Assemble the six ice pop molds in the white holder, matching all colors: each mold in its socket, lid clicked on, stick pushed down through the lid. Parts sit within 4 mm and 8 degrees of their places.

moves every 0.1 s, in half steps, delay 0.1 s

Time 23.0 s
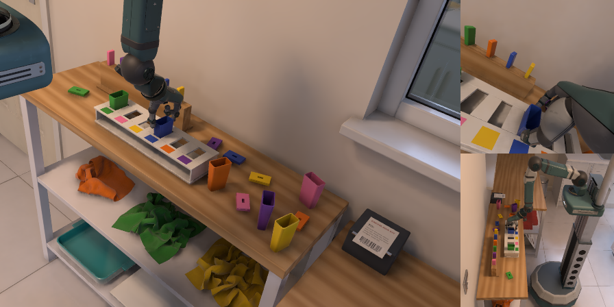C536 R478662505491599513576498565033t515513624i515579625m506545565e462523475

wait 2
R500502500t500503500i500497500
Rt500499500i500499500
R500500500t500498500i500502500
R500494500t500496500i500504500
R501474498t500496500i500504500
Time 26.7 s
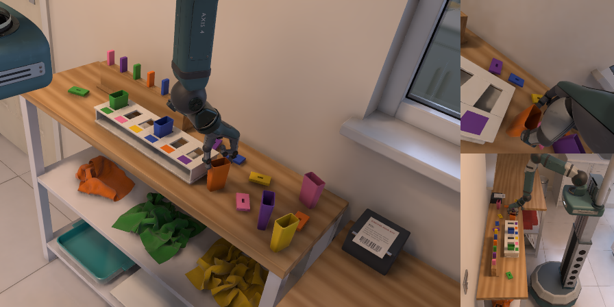C536 R518664469503600494584500555032t515513624i516578625m506544570e484522448

R482426516500494500500m500500497
R467418531500490500500
R450430548500484500500m500501498
R437450563500480500500
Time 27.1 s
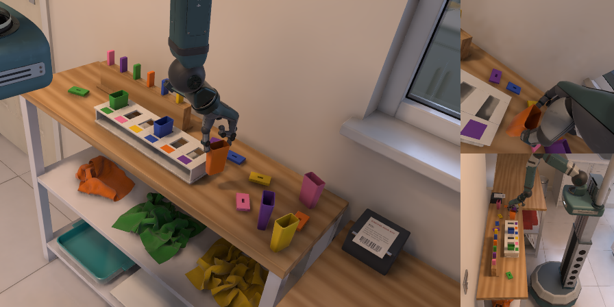C536 R513648473504600495581500559032t515513624i516578625m507544567e477507450

R428472572500478500500
R424488575501476502500
R427504570501476502500
R435514563500480500500
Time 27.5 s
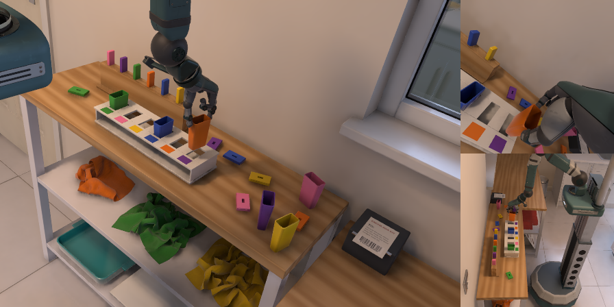C536 R499643487505600495570500571033t515513624i516578625m506545566e468504459

R455524545500486500500
R475528526500492500500
R487522512
hold
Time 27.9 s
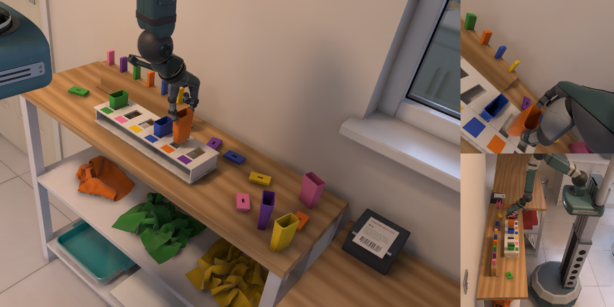C536 R491648495505600496563500578033t515513624i516578625m506545566e465508465

hold
hold
R502510499
R502522499500502500500
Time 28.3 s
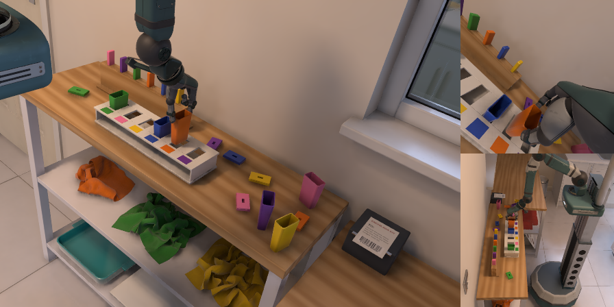C536 R490649495505600496563500578033t515513624i516578625m506545566e466509465

R502534499
R500542500
R500544500
R498542501
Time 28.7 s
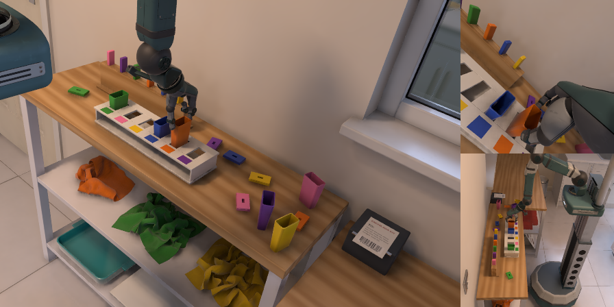C536 R491656495505600496563500577033t515513624i516578625m506545566e468517467

R498528501
R500514500500500500500
R500504500
hold
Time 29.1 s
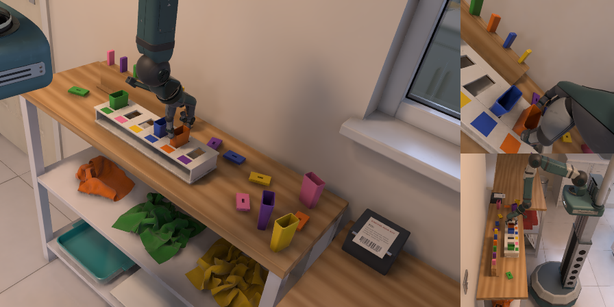C536 R490662495504600496563500577033t515513624i516578625m506545566e469521468

hold
hold
R500502500t500503500i500497500
Rt500499500i500499500
Rt500498500i500502500
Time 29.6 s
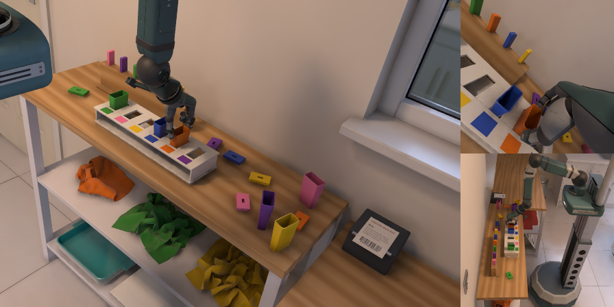C536 R490662495504600496563500577034t515512625i515579625m506545566e469521468

R500494500t500496500i500504500
R503472497500502500500t500496500i500504500
R508452491502504499500t500506500i500495500m500499508
R530452468502514501500t500506500i500495500
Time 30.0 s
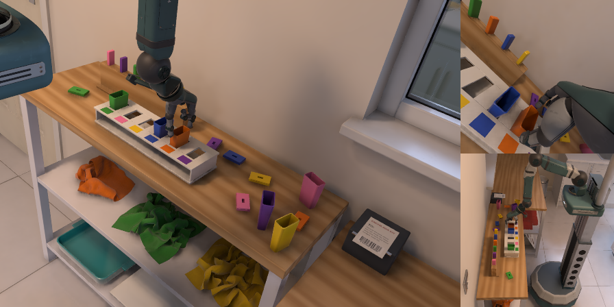C536 R491657495504600497564500577037t515510625i515581625m507544568e468516467

R556464443503526503500i500495500
R574484428506534505500t500504500i500497500
R579498422506536505500i500496500
R578506420506538505500t500503500i500499500
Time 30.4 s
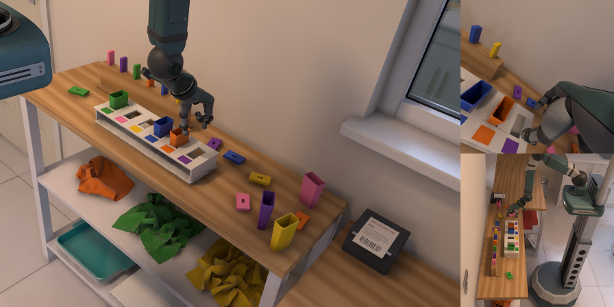C536 R504652482501600499579499561027t515517625i515575625m506544574e475512456

R578508420507538504500t500503499i500496499
R578510418507538504500t500501500i500501500
R578510418507536502500
R578508418507536502500
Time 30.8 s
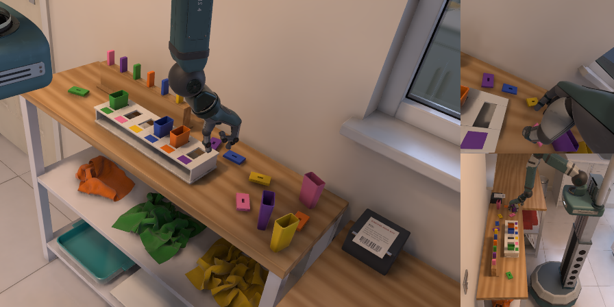C536 R520654466498600505593500537025t515519624i516574625m506544574e484515444

R578508418507536502500
R578508418507534502500
R576510419506532500500
R571512424506528500500
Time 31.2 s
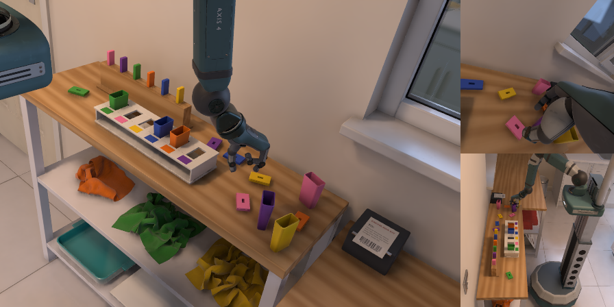C536 R538656448499599512599500510026t515519625i516575625m506544574e490518432

R563516431504524501500
R547516448502516499500
R529518466502510499500
R514512483
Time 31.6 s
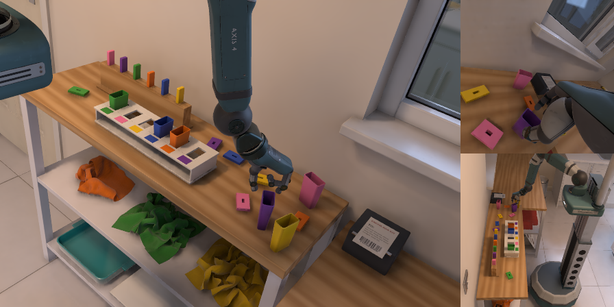C536 R547660440500599514600501500026t515519625i516575625m506544574e493523424

hold
hold
hold
hold
R500510500t500505500i500495500
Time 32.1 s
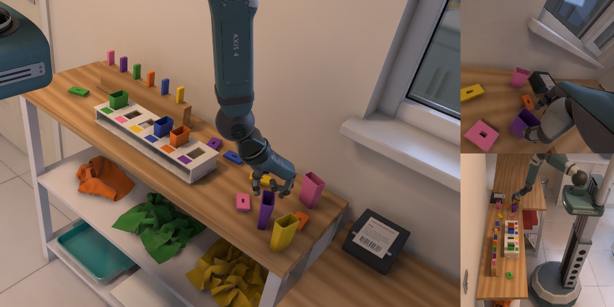C536 R547660439500599514600500500026t515519625i516575625m506544574e493524424

R500520500
R500522500t500505500i500495500
R500518500t500505500i500495500
R500512500t500505500i500495500
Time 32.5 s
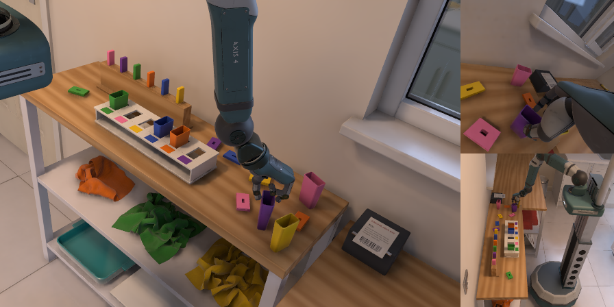C536 R547664439500599514600500500017t515524625i516569626m506544574e494528424

Rt500505500i500495500
Rt500502499i500497499
Rt500505498i500494498m500500498
Rm500500497
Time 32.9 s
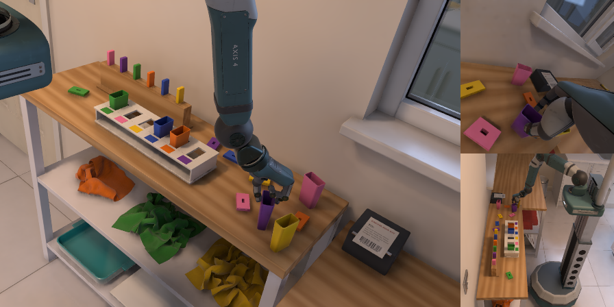C536 R547665439500599514600500500015t515526624i515567625m507544573e494528424

R499502498510514499500t500507499i501494499m500500497
R499504496522528497500i501494499m500500497
R496504495532540495500m500500497
R496504495538544493500m500500497
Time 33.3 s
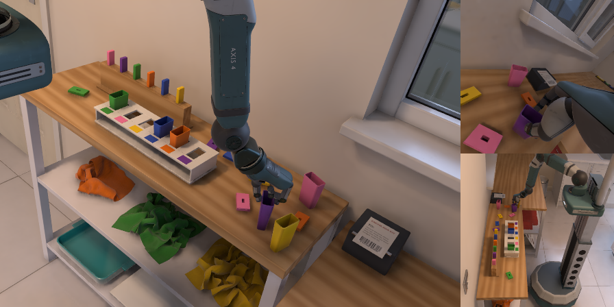C536 R547665439505596527598500482014t515527624i516567625m507544569e495530423

R496506495535540492500
R494506495529530491500t501505499i500495499m500500498
R497502497517518493500t500501500i500498500m500500501
R499500498t500499500i500501500
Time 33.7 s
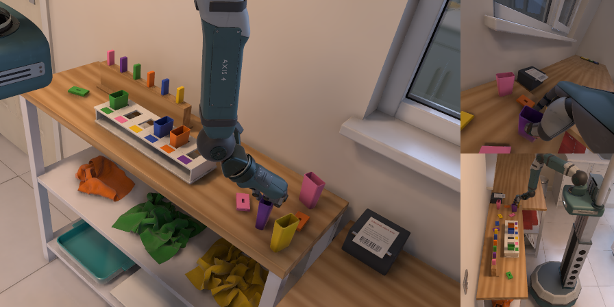C536 R546665439518588543592500461015t515526625i515567626m507544568e495533422

Rt500497500i500503500
Rt500496500i500504500
R500498500
Rm500500502
